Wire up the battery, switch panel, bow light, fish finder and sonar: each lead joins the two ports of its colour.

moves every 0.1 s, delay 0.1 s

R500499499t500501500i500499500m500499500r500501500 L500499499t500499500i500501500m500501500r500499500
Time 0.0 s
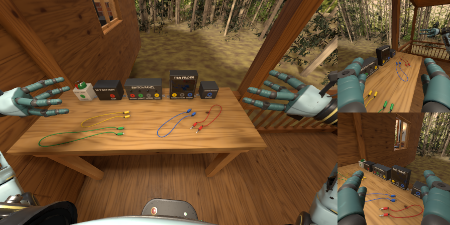C548 R571552324440509579579494561112t519434631i519566631m481566631r481434631e597609236 L411559323587509549549499413112t519566631i519434631m481434631r481566631e395604248

R497490496500498509500t500512500i500488500m500488500r500512500 L500500500t500488500i500512500m500512500r500488500
R492474492499495523500 L500501503t500488500i500512500m500512500r500488500
R490459488498492537500t500511499i500489499m500489499r500511499 L500504507500500499500t500489500i500511500m500511500r500489500
R491450485496488546500t500511499i500490499m500490499r500510499 L500505511500501498500t500489500i500511500m500511500r500489500
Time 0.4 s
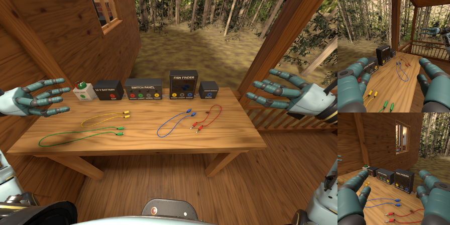C548 R570549323438504578578502562097t519444632i519557632m481557632r481443632e596610237 L411559323587509549549499413098t519556631i519442632m481442632r481558632e395604248

R495446483495485550500t500512500i500489500m500489500r500511500 L501508515t500489500i500511500m500511500r500489500
R501446481494483552500t500513500i500488500m500488500r500512500 L502509518500501498500t500489500i500511500m500511500r500489500
R507448481493481552500t500513500i500488500m500488500r500512500 L502511520t500489500i500511500m500511500r500489500
R513451481492479551500t500512500i500488500m500488500r500512500 L503512522500500498500t500489500i500511500m500511500r500489500
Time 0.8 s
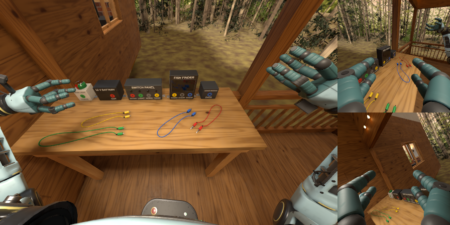C548 R568531318433472569555544571071t519458631i519545631m481545631r481455631e590612244 L412561328588508548548498412073t519543631i519455631m481455631r481545631e395603250

R518454481491477550500t500512500i500488500m500488500r500512500 L503513522t500489500i500511500m500511500r500489500
R523458482491475549500t500512500i500488500m500488500r500512500e483503514 L504514523500500499500t500488500i500512500m500512500r500488500
R527463484491474549500t500512500i500488500m500488500r500512500e485503512 L504515522t500488500i500512500m500512500r500488500
R531467486491473548500t500505500i500488500m500488500r500512500e488502509 L505516521499500500500t500488500i500512500m500512500r500488500
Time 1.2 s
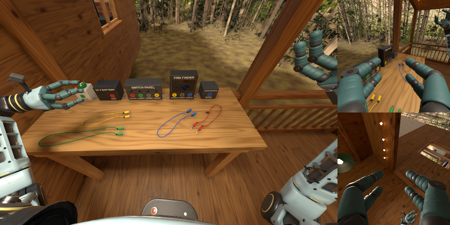C548 R574513311445439557495570571038t519475631i519529631m481529631r481471631e585613249 L413566337588506547547497412043t519528632i519469632m481469632r481531632e396603254

R534471488491472547500t500505500i500495500m500495500r500505500e493502505 L505517521t500494499
R537475490491471546500i500494500m500494500r500506500e498500500 L505517520499499500500t500496499i500506499m500506499r500494499
R539481493491470546500t500506498i500491497m500491497r500509497e503500495 L505518519499499501500t500495499i500508498m500508498r500492498
R540486496492469546500t500518493i500472488m500472488r500528488 L505518519498499501500t500485495i500521492m500521492r500479492
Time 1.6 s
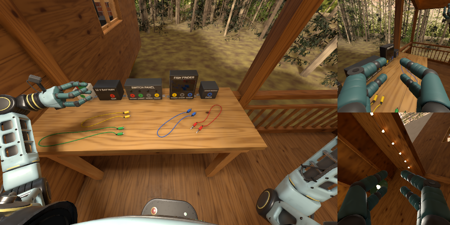C548 R586502307466420550437559551023t519481631i519520631m481520631r481480631e583614251 L414572344588506547547496412023t519519631i519479631m481479631r481521631e397603257

R540491500492469545500t500506498i500490497m500490497r500510497 L505519519t500494498i500511497m500511497r500489497
R539496505492468544500t500494503i500506503m500506503r500494503 L506519518498499502500t500505502i500496502m500496502r500504502
R536502511492467544500t500490504m500512505 L506520517t500509503
R532507516491467544500r500491503 L506520516499499503500
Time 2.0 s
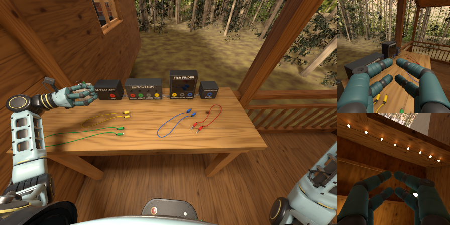C548 R598499308489414550406525521004t519488629i519508628m481509628r481491628e589613245 L416578350588508547547495412005t519512629i519490628m481490628r481510628e398603260

R527513522490467544500 L505521515498499503500
R523519529489467543500 L505521515498499503500
R518525535488468543500 L504522515498499503500
R514530538487469544500i500501500 L504524515498499504500
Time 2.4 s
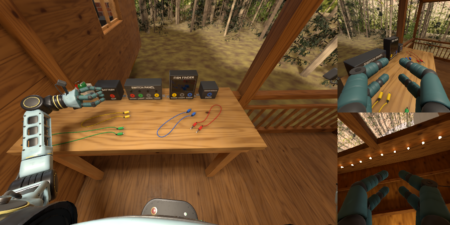C548 R609504316512421561407469478019t519482631i519517631m481518631r481482631e605603230 L418586357587512547548495413020t519518631i519482631m481482631r481518631e399602264

R510535539486470544500 L504524514498499504500
R506540538485471545500 L504524512498499504500
R501544537484473545500 L504524511498499505500
R496547536483474545500 L503524510498499505500
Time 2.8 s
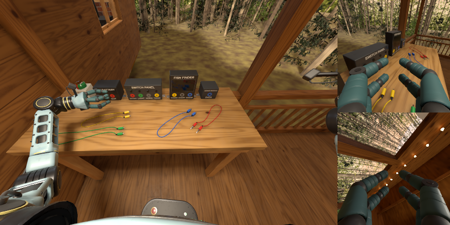C548 R613514328522439576441430460020t519482631i519518631m481518631r481482631e611596228 L419594361586516548549494413020t519518631i519482631m481482631r481518631e400602266

R491551534482476546500 L502525510498499506500
R487555531480478546500e510486503 L502525510498499506500
R482559527478481547500e510486504 L501525509498499506500
R478562523476483547500 L501525507498499506500
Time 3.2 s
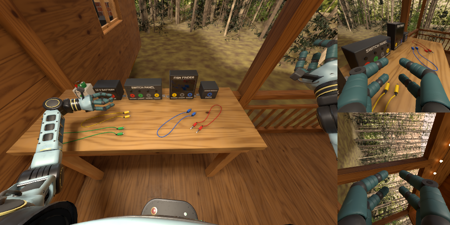C548 R610535342522473594506404471020t519482631i519518631m481518631r481482631e614593229 L420604366585523548550496414020t519518631i519482631m481482631r481518631e401601268

R474564517474485547500 L500525506498499506500
R471566512472488546500 L499524506498499506500
R467567504470491545500 L499522505498499506500
R464567497467493543500e501497510 L498520504499499505500
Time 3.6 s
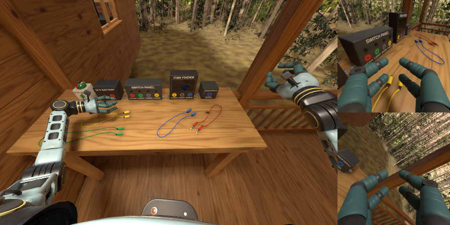C548 R601558349511512599559419503020t519482631i519518631m481518631r481482631e615591231 L420613368582530548551497414020t519518631i519482631m481482631r481518631e402601270

R462566488465495542500e500498510 L498518503499499505500
R460565480462498540500e500499510 L498516502499499505500
R460566472459501536500e499500511 L498514501499500504500
R460567465455502531500 L498512500499500504500
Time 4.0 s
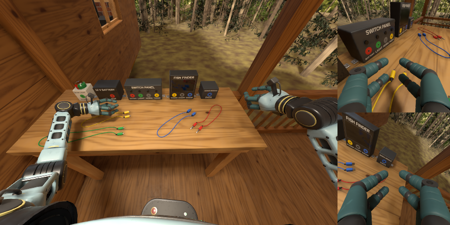C548 R589579346493546588586457529020t519482631i519518631m481518631r481482631e615591234 L419618370580535548552499415020t519518631i519482631m481482631r481518631e402601271

R468569465457501519500 L499510500499500503500
R478570469462499505500 L499508500499500503500
R489557479473497497500 L499505500
R496534488485497496500
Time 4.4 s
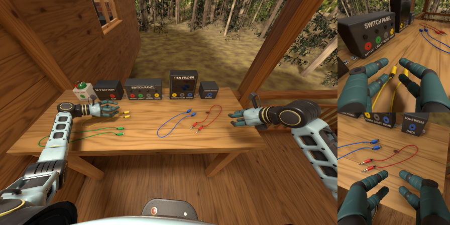C548 R577606333479581554593499538020t519482631i519518631m481518631r481482631e615591237 L419623370579539548552500414020t519518631i519482631m481482631r481518631e402600272

hold
R501503497498499499500
hold
hold
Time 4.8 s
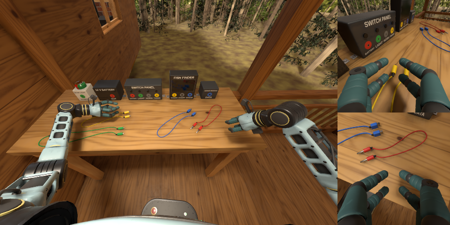C548 R576612331480586546592500540020t519482631i519518631m481518631r481482631e614591239 L419623370579539548552500414020t519518631i519482631m481482631r481518631e402600272

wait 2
R500499499
L501499498
hold
R500499499
hold
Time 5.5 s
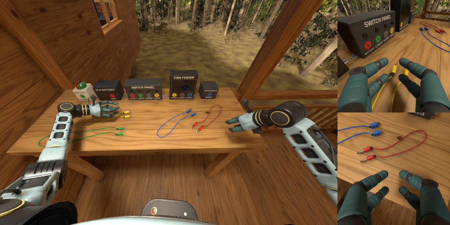C548 R576612331480587546592500540020t519482631i519518631m481518631r481482631e615591239 L419623370579539548552500414020t519518631i519482631m481482631r481518631e402600272

L500499499
hold
L501500500
L504505502
L509510505
L512516508
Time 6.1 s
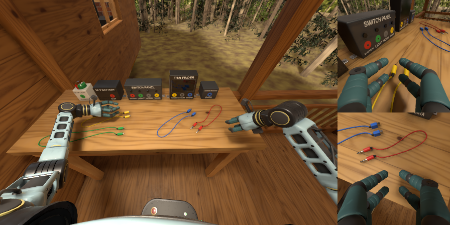C548 R576612331480587546592500540020t519482631i519518631m481518631r481482631e615591239 L419624371579539548552500414020t519518631i519482631m481482631r481518631e403600272

L514520509
L512521508
L510519506500501500500
L506515503
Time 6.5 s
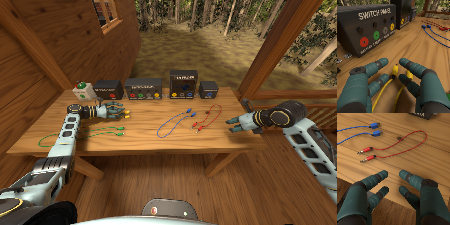C548 R576612331480587546592500540020t519482631i519518631m481518631r481482631e614591239 L424631374579539547551500414020t519518631i519482631m481482631r481518631e406600275

L503511501
hold
hold
hold
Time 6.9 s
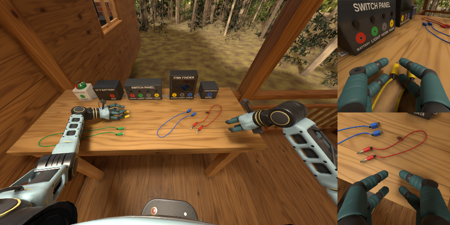C548 R576612331480587546592500540020t519482631i519518631m481518631r481482631e614591239 L425634374579539547551500414020t519518631i519482631m481482631r481518631e408600278

hold
L500502500t500497500i500504500m500504500r500496500
L500503501t500495500i500505500m500505500r500495500
Li500506500m500505500r500494500
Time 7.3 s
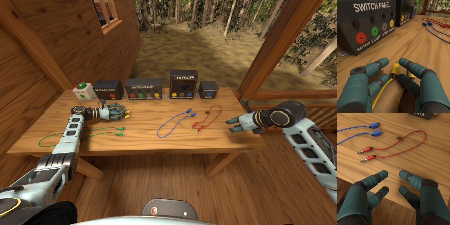C548 R576612331480587546592500540020t519482631i519518631m481518631r481482631e614591239 L425635375579539547551500414017t519516631i519484631m481483631r481517631e408600278

Lt500495500i500506500m500506500r500494500
Lt500495500i500505499m500506499r500493499
Lt500495500i500506500m500507499r500493499
Lt500495500i500505500m500507499r500498499
